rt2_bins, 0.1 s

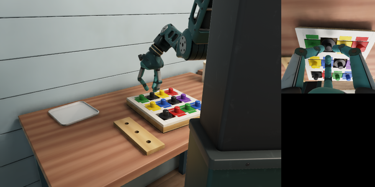R 502 130 81, 0 0 -100, 1 -100 0, 26, tips 0 -20 151, 19 11 151, -19 11 152. Base. Camera -386 212 411, 93 -3 -37, -4 -100 0

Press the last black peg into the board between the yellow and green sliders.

0 128 128 142 128 128 128 157 128 125 128 130 129 128 126 129 128 128 128 128
